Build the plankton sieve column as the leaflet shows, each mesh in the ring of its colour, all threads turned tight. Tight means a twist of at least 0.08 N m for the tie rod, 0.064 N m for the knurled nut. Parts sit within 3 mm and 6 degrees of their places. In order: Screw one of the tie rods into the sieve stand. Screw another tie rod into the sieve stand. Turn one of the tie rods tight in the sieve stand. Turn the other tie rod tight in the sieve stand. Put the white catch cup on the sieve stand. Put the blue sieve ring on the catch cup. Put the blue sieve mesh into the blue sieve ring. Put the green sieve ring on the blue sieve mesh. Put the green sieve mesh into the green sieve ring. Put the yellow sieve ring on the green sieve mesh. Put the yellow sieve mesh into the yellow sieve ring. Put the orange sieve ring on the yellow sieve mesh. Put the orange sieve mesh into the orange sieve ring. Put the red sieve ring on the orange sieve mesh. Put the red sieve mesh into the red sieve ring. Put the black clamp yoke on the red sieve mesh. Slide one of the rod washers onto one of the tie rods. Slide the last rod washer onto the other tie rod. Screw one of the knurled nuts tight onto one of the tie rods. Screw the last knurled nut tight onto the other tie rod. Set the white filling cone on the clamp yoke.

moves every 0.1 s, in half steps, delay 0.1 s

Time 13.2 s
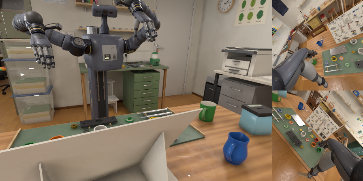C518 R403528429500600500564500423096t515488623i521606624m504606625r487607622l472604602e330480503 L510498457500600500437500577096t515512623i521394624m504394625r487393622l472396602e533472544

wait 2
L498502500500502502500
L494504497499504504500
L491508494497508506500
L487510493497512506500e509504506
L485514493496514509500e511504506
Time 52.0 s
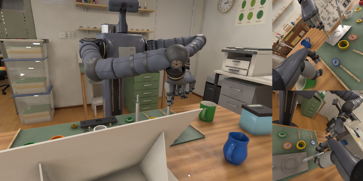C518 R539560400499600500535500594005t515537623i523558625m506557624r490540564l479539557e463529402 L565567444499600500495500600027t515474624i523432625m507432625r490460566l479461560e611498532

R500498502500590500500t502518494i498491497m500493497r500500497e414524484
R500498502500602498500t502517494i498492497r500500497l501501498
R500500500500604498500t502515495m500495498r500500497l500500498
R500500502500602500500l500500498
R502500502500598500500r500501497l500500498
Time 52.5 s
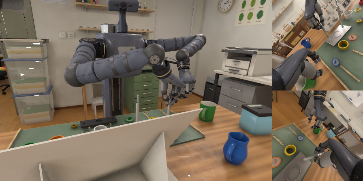C518 R539560400500600500594500534005t515537624i524558625m506556624r490540559l479540554e441534399 L565567445499600500495500600027t515474624i523432625m507432625r490460566l479461560e611498532

R502500500502598500500i498492497l500501498e482508501
R502500500502598500500t502514495i499493498m500496498
R502500500500600500500t502513495i499494498r499501499l500501499
R502500498500604500500
R502500498500606500500t502512496r500501499
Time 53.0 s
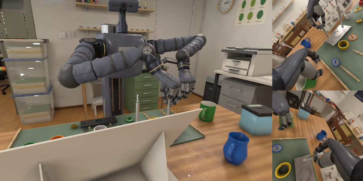C518 R539560401500600501583500444005t515537624i524557625m506556624r490541557l478541551e444535400 L565567445499600500495500600027t515474624i523432625m507432625r490460566l479461560e611498532

R502500498500606502500r500502499
R502500498501608504500t503514495e591476513
R502500498501608504500e588436508
R502500500499606504500e578388505
R502500498499604504500e575366512
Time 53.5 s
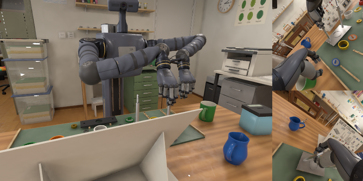C518 R539560401501600501497501400005t515536624i524557625m506557624r490543556l478542551e466522402 L565567445500600500495500600027t515474624i523432625m507432625r490460566l479461560e611498532

R501500496502604502500t503515495i498493497m500495498e576380529 Le500502500
R499498496502608502500t504516494m500494498e572410540
R499498496502608502500i498492497e571436546 L500500498
R499498496502608502500t504517494e564452549
R498498498502584502500e546474537
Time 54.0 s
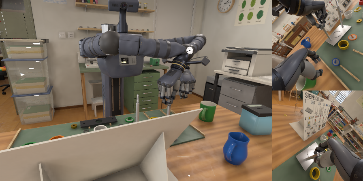C518 R539560401501600500414501449005t515536624i523557625m506556624r490543556l478542551e484499413 L565567445499600500495500600027t515474624i523432625m507432625r490460566l479461560e611499532

R498498498500540502500
Rt504516494
R498498498502502500500
Rt504515495i499493498m499495498
Rt504514495m499496498
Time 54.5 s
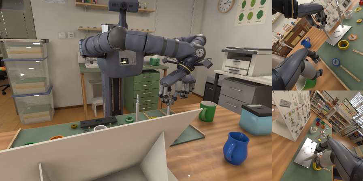C518 R540560401500600500403500475005t515537624i523557625m506556625r490543556l478542551e487499415 L565567445499600500495500600027t515474624i523432625m507432625r490460566l479461560e611498532

R498498498500494500500t502507498i499496499m500498499e498486502
R498498498500480500500t500499500i499500500m501500500e495472503
R496498497502454500500t500499500i500502500m501502500
R498498498502420500500t500498500i500503500m500503500e466462485
R498498498502400500500t500498500i500503500m500504500
